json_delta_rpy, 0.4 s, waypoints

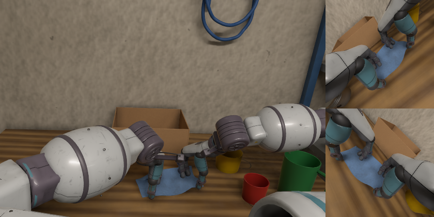R 646 213 901, 1 0 -100, 86 50 1, 53, tips 21 21 153, 30 95 155, 6 94 154. L 603 347 901, 0 -1 -100, -98 20 -1, 53, tips 21 -21 153, 30 -94 154, 6 -94 154. Camera -117 417 1447, 93 -11 -35, -9 -99 7

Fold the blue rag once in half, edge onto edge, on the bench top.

{"right": {"position": {"x": -0.1, "y": 0.0, "z": -3.0}, "rotation": {"roll": -0.1, "pitch": 0.2, "yaw": -0.1}, "grip": 0.41, "thumb": {"thumb_x": 0.0, "thumb_y": 4.0, "thumb_z": 0.0}, "index": {"index_x": -0.1, "index_y": -1.8, "index_z": 0.0}, "middle": {"middle_x": 0.0, "middle_y": 0.0, "middle_z": 0.4}}, "left": {"position": {"x": -0.5, "y": 0.1, "z": -2.1}, "rotation": {"roll": -0.1, "pitch": 0.2, "yaw": 0.1}, "grip": 0.42, "thumb": {"thumb_x": 1.0, "thumb_y": -3.0, "thumb_z": 0.0}, "index": {"index_x": 0.0, "index_y": 1.0, "index_z": 0.0}, "middle": {"middle_x": -0.1, "middle_y": -0.4, "middle_z": 1.1}}}
